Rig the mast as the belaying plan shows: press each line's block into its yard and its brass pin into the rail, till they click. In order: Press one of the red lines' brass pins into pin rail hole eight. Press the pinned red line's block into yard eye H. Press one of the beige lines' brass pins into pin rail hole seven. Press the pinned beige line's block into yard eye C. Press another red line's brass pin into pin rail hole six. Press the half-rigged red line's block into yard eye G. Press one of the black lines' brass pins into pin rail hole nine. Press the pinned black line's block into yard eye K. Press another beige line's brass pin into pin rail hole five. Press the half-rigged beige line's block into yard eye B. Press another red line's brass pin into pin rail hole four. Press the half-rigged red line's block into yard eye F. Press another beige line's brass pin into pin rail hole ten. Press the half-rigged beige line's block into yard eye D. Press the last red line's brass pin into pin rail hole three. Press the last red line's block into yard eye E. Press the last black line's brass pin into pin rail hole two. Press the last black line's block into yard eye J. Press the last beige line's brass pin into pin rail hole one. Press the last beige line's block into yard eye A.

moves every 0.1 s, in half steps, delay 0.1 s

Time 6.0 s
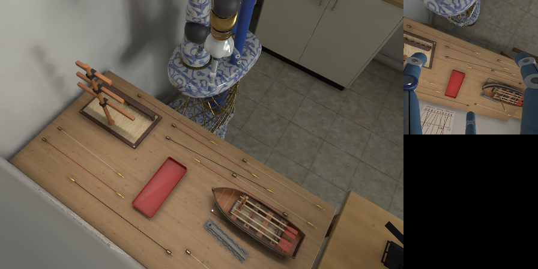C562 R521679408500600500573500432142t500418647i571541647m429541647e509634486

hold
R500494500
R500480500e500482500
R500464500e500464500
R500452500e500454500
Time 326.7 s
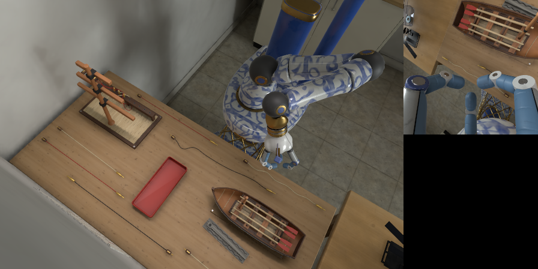C562 R579725340529589463429545554022t500481633i516510633m484510633e635659394

R498608498508484497500e480528435
R498608500508484497500e477538431
R498610500506484496500e475548429
R498598500506486496500e478554437
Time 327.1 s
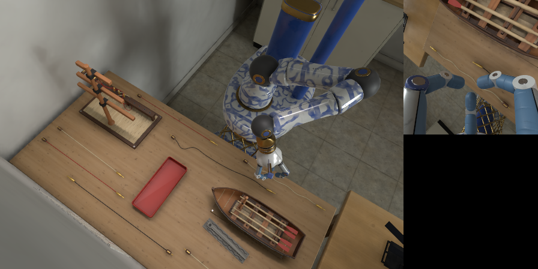C562 R579749340534590472424544548022t500481633i516510633m484510633e630667380

R498586500506488498500e477542449
R500564500504490498500e478522463
R500544500502494498500e478506475
R500524500e485494489
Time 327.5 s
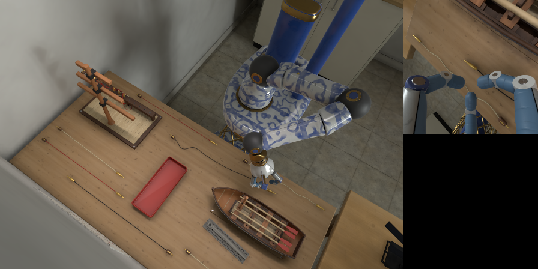C562 R579765340539590479421544542022t500481633i516510633m484510633e625673371

Re494492498
hold
hold
R504510498
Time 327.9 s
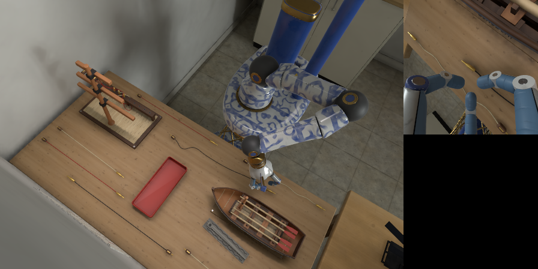C562 R579767341539590479421544542022t500481633i516510633m484510633e624672371

R510524495
R518540493
R526550492e498506494
R527550490500502500500e496504494
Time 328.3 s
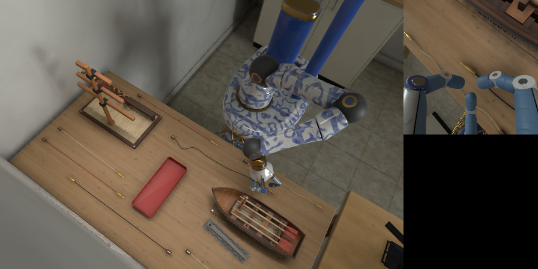C562 R582774339539590479421544542022t500481633i516510633m484510633e625675370

R523544490
R518536493
R512526495
R504516498
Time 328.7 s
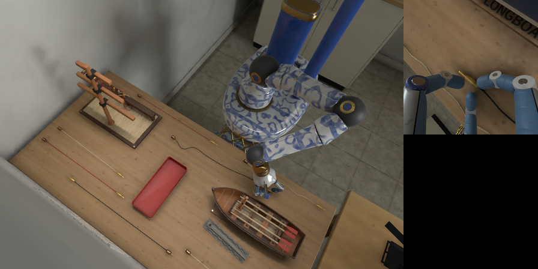C562 R587782338539590479421544543022t500481633i516510633m484510633e625678369

R500510500
hold
hold
Ri500503502
Rm500503502
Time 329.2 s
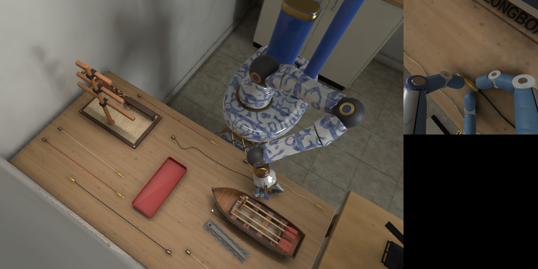C562 R586783338539590479421544543021t500481633i516508631m484508631e625679369

R502506498t500503500i498501502m502501502
Rt500505500i496500502m504500502
R502508498t500505500i496500501m504500501
R502508500t500505500i496499501m504499501
Rt500499500i497500501m504500501
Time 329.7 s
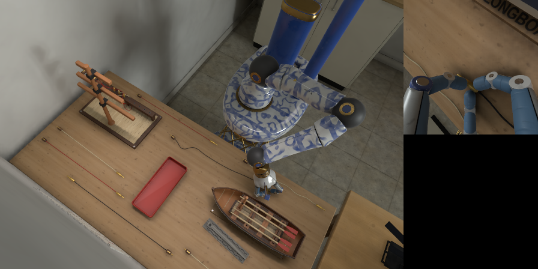C562 R587784337539590479421544543012t500485633i512506631m488506631e625679369

Ri496499501m503499501
Rt500499500i501502501m501501501
Rt500503499i498501500m501501500
Rt500505497i497501498m503501498
Rt500504498
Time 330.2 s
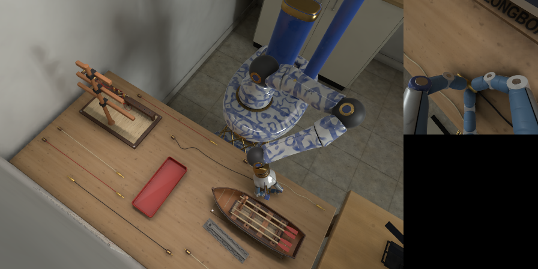C562 R587784337539590479421544543010t500485633i511504631m490504631e625679368

Rm503500499
Rt500502500
Ri496500499
R500502500
R500498500
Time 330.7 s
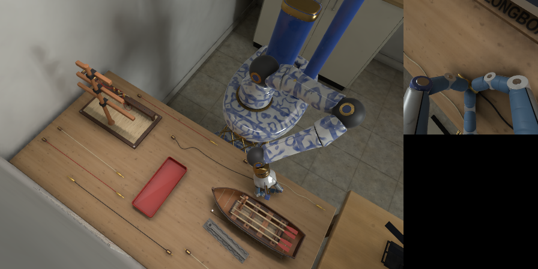C562 R587784337539590479421544543008t500487631i511504631m490504631e625679369

R500490500
R500480500i495499497m504499497
R500468500t500501499i496499497
R500462500
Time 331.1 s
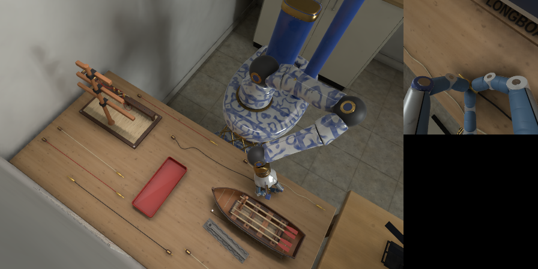C562 R587780337539590479421544543007t500488631i510505631m490505631e626676370

R500466500
R500476500i496499498m504499498
R500486500
hold
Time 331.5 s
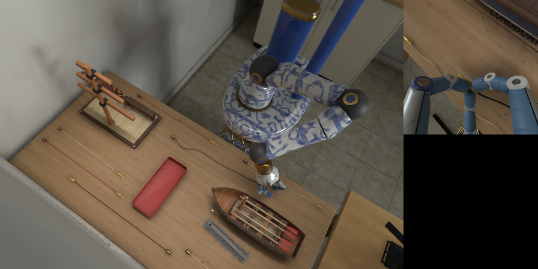C562 R587775337539590479421544543007t500489630i510505631m490504631e626672372

hold
hold
R492490503498496504500t500501500i495499497m505499497
R486476507497490508500
R477456514495482512500
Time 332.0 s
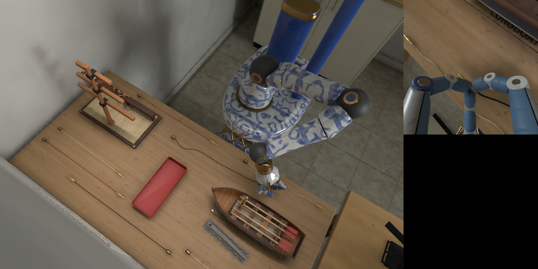C562 R586773338537590479420543541006t500489630i510505631m490504631e626670374

R467438520491476519500
R458422525489470523500e513460541
R452410529490464527500e513460547
R448404530492460529500e511458551
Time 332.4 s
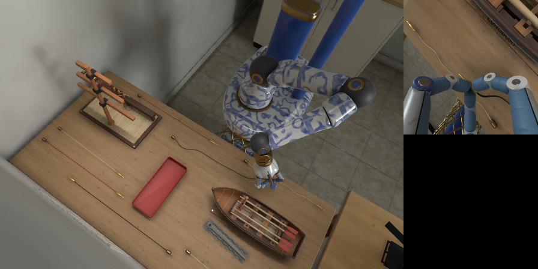C562 R578759342529593479408533522006t500489630i510505631m490505631e628661382

R448404530492460529500m506499496e509462551
R448404530494460528500e509468547
R448404530496458528500i494499496e507470544
R450406529498458528500e505474540
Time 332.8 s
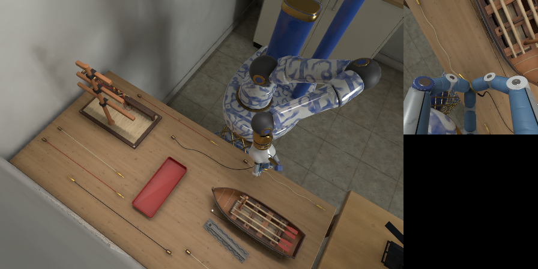C562 R567739349515597479401514493006t500489630i510505631m490505631e629654392

R448406530498460530500e505478538
R448404530500460530500e502480534
R448404530502458530500e498480530
R448404530504458528500e494480526
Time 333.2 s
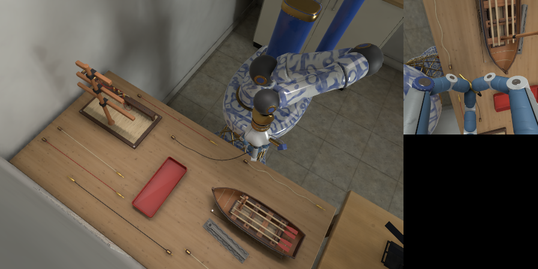C562 R556719355501598480407494464006t500489630i510505631m490505631e629649400

R448404530506458528500e492478525
R448404530508460528500e487476523
R448404528508460530500e487476523
R450404527510460529500e483476523
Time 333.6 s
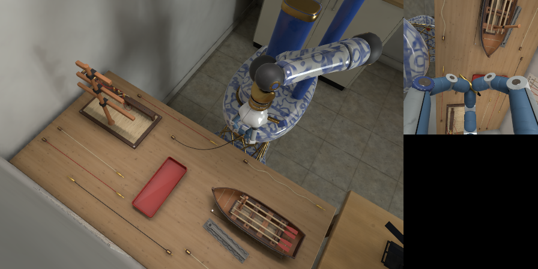C562 R544699361488598482424479438006t500489630i510505631m490505631e627643405

R448404530512460527500e481474521
R448404530512460527500e477472522
R448404528514460527500t500500501e479478511
R448404530516460529500e478482503
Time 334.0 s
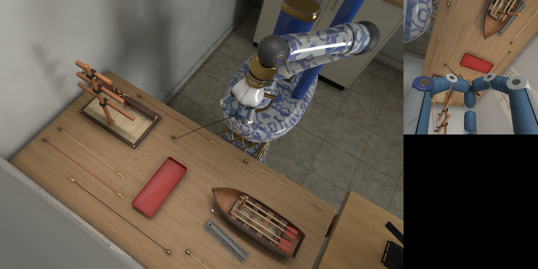C562 R533679368474595483450472418006t500489630i510505631m490505631e622638409

R448404528518460529500e476482500
R451408523518462527500e474480502
R459414517520462527500e478484501
R478430497522462527500e492496497
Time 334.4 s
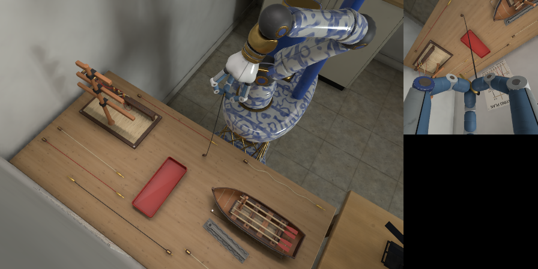C562 R522660373461591485481476405006t500489631i510505631m490505631e617634410

R498450476522464527500e505506492
R517472457522468523500e518514495
R529490448519474521500e524518496
R529500454513480515500e522516499
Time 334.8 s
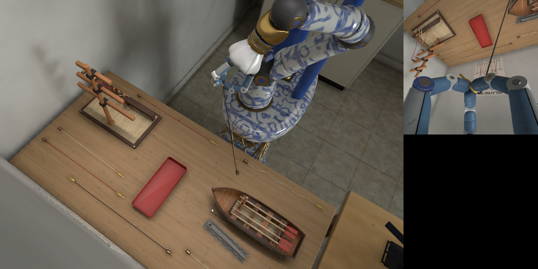C562 R523650368449585488508491401006t500489631i510505631m490505631e619636408

R522502468509488509500
R511502485m507499496
R502500496500498500500t500499501i493499496
hold
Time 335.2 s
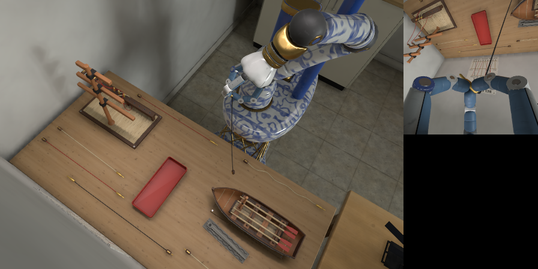C562 R526651362445582489516497401006t500489631i510505631m490505631e621637408

hold
hold
hold
R500500500
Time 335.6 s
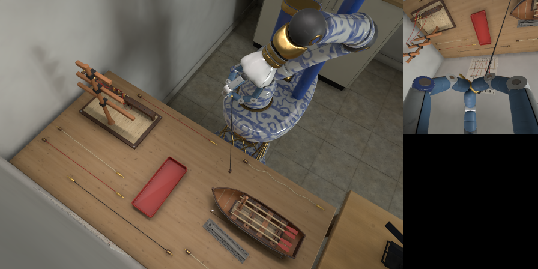C562 R526651362445583488516497401007t500489631i510505631m490505631e621637409

B497497500
B491491500
B484484500
B478478500
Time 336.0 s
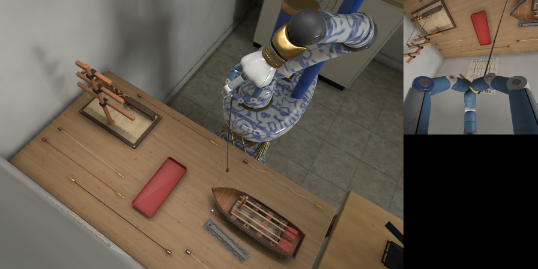C562 R526651365445583489516497401007t500489631i510505631m490505631e620637413

B472472500
B469468500
B466465499
B464464499
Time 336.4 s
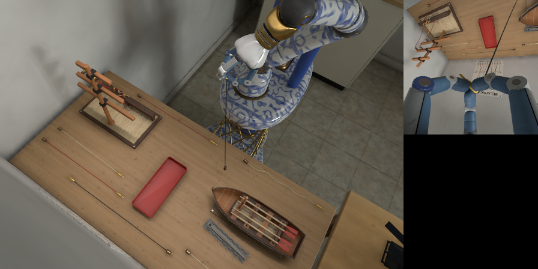C562 R522651382445583489516497401007t500489631i510505631m490505631e616637431

B464465500
B465465500
B469468500
B473472500
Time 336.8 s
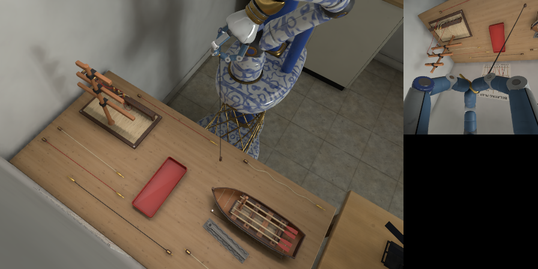C562 R518651403445583489516497401007t500489631i510505631m490505631e612637451

B478478500
B484485500
B491491500
hold
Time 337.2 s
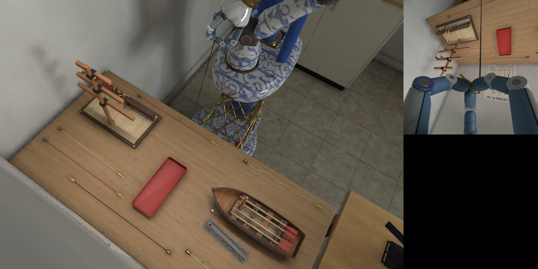C562 R515651415445583488516497401007t500489631i510505631m490505631e610637461

hold
hold
hold
hold
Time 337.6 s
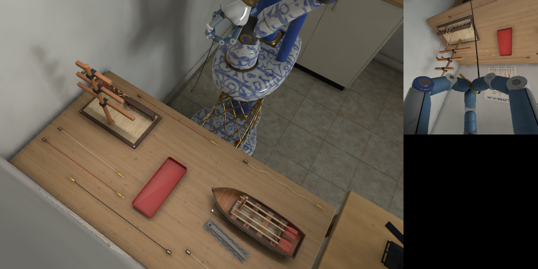C562 R515651415445583489516497401007t500489631i510505631m490505631e610637461

hold
hold
Ri493499496
hold
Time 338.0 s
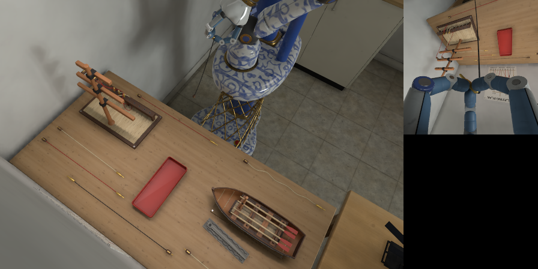C562 R515651415445583489516497401007t500489631i510505631m490505631e610637461

hold
R503500490
R508500475
R515500455
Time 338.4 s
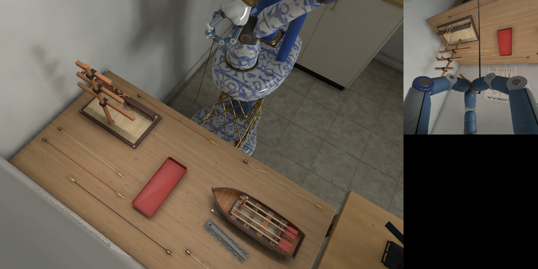C562 R516651413445583489516497401007t500489631i510505631m490505631e610637460

R520500437
R527500418e487506461
R532500406e485510453
R533500400e481510449
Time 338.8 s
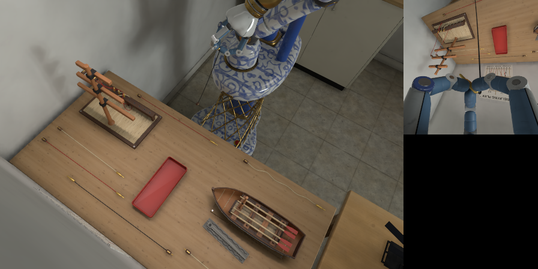C562 R521651399445583489515497401007t500489631i510505631m490505631e607638453

R533500400e476510445
R533502400e472512442
R533502400e468516440
R530510408
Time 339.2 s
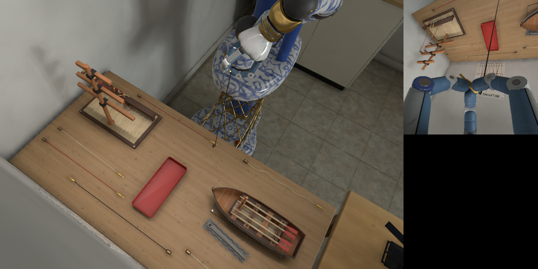C562 R528651378445583490515498401007t500489631i510505631m490505631e602641440

R525520424
R518534445
R512546463
R507560482
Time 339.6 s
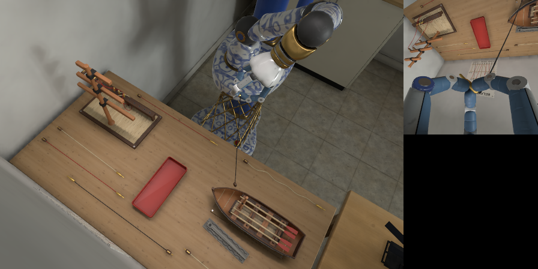C562 R533656363445582489515497401007t500489631i510505631m490505631e600646433

R502566494
R497566508
R491556517m506499496
R484540529e527508516
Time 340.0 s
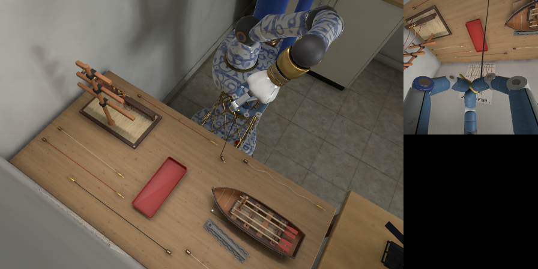C562 R532670363445582488516497401007t500489631i510505631m490505631e607649435

R477524544e521500521
R470506558e516490529
R462494569
R459488573
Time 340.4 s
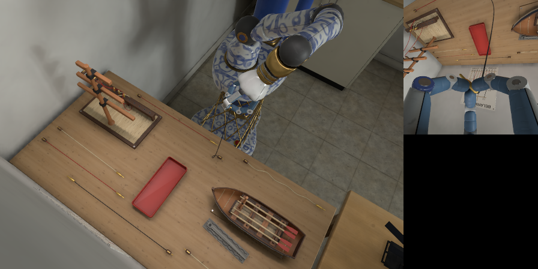C562 R527674372445583488516496401007t500489631i510505631m490505631e610648441

R457488573
R457488573e500480530
R453488571e498482524
R446490566e489480519
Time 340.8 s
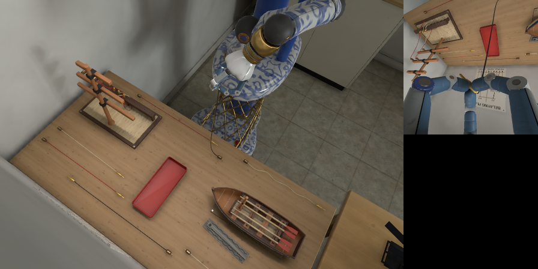C562 R518672388445583488516496401007t500489631i510505631m490505631e610643448

R438494562e481476515
R428496559e473474510
R425498553e464472504
R431498545e464476502
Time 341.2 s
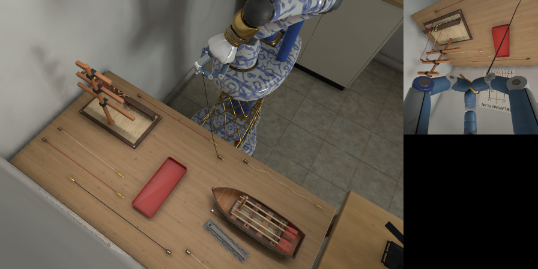C562 R504671401445583488516496401007t500489631i510505631m490505631e604637451

R438498538e468478502
R456498527
R473500518
R487500509
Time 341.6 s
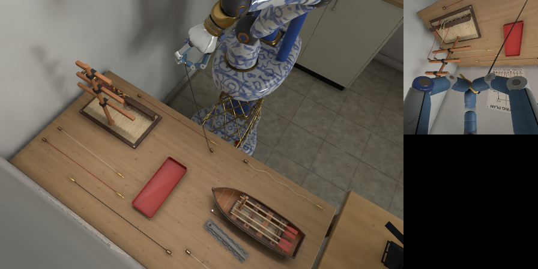C562 R493671408445583488516497401007t500489631i510505631m490505631e598633452

hold
hold
hold
hold
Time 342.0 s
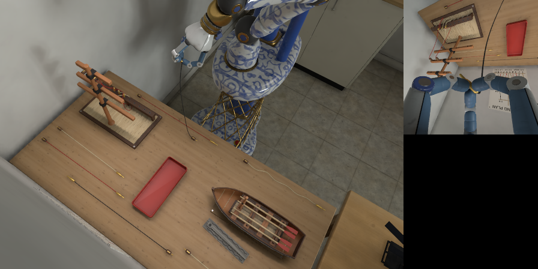C562 R492671409445583489516497401007t500489631i510505631m490505631e598633452

hold
hold
hold
R492498507
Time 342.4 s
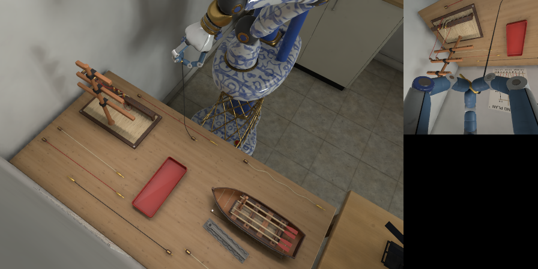C562 R492671408445583489516497401007t500489631i510505631m490505631e598633452

R481500513
R463502522498500500500
R448504532496500498500e464482506
R433510541494500498500e451474511
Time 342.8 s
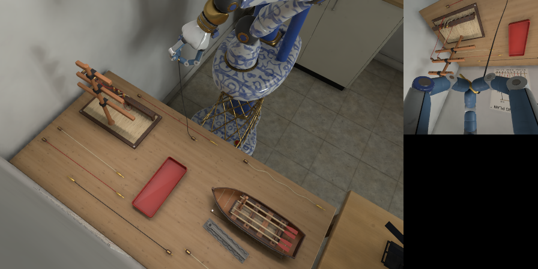C562 R486671412445583488516496401007t500489631i510505631m490505631e593630453

R425514547492502497500e441468520
R421518551488502495500e432466531
R421522551486502495500e426468537
R421524549484502495500e423470543
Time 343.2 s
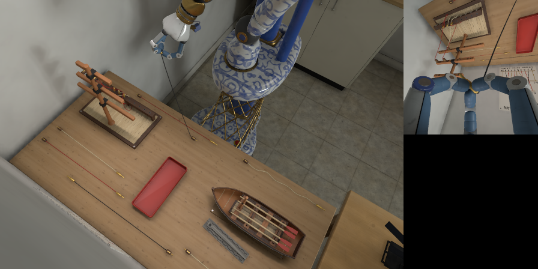C562 R471675421448584482515489402007t500489631i510505631m490505631e579623458

R421526549484502495500e417472550
R423530549484500493500e414478558
R425532549486500493500t500500499
R429536545486502495500
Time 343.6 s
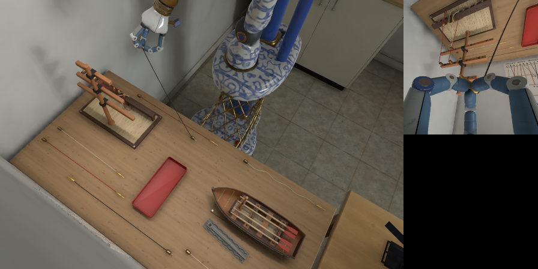C562 R455681431453584473514477404007t500489631i510505631m490505631e561618470

R429540545484502495500
R429542545482502493500t500500501
R431542545484502493500
R433548543484502493500
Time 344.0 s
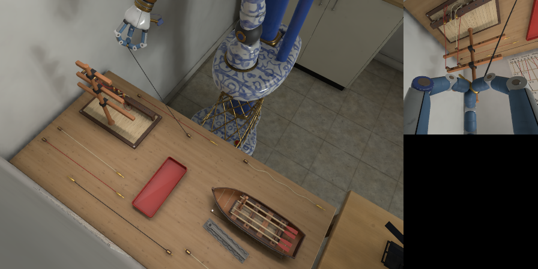C562 R440689440457582464511465407007t500489631i510505631m490505631e541620487

R433550541484502493500i494499496
R435556542482502493500
R437560540482502493500
R442566536480502493500t500501500
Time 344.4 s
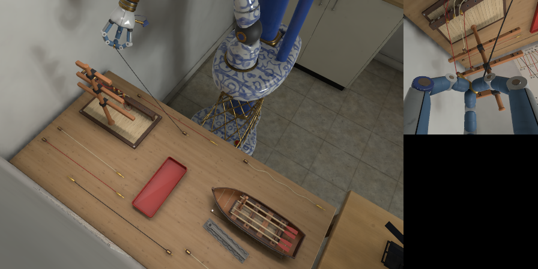C562 R426701449461580454508453412007t500488631i510505631m490505631e523628501

R448574532477504491500
R460582525473504490500
R469590516471504488500
R477598510469504488500
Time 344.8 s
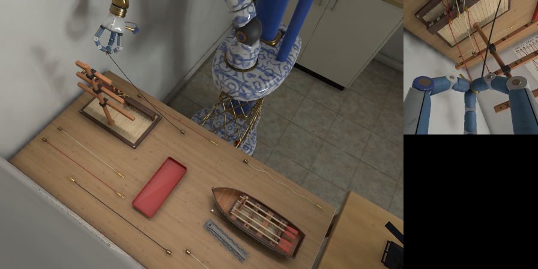C562 R416717454466573441502438422006t500489631i510505631m490505631e508644515

R482602505469504488500
R486604503469502486500
R486600501469502486500
R486592497473502488500
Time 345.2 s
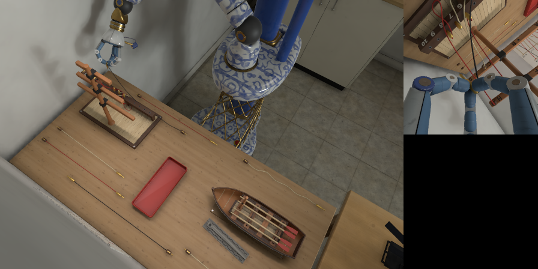C562 R413739454472561426493422438006t500489631i510505631m490505631e497666526

R486580493481502491500
R487560489488500495500
R489544489494500496500
R493528492
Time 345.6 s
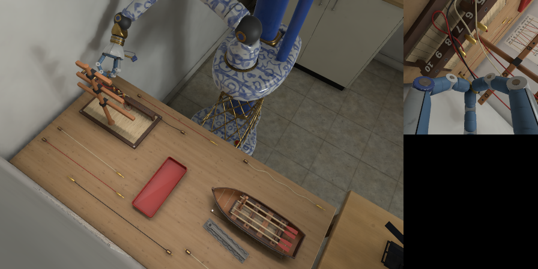C562 R410754452475553419488415449006t500489631i510505631m490505631e492682528

R496516494500502500500
R498506496
hold
hold
